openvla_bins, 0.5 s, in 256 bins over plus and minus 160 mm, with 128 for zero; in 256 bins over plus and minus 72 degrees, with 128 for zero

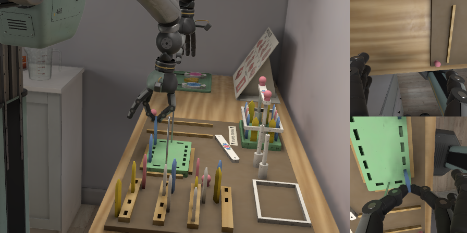R -56 0 1570, -17 93 32, -98 -18 2, 0, tips 0 -9 144, 23 78 145, 0 9 146, -23 77 145. L 31 -229 1938, -6 94 32, -24 30 -92, 126, tips 0 76 145, 23 -74 147, 0 -74 147, -23 -74 147. Base. Camera 631, 7 -95 -32

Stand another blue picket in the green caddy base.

129 134 130 128 127 130 0 128 128 128 128 128 128 128 128 128 128 128 128 128 128 128 128 128 128 255 128 128 128 128 128 128 128 128 128 128 128 128 128 128 128
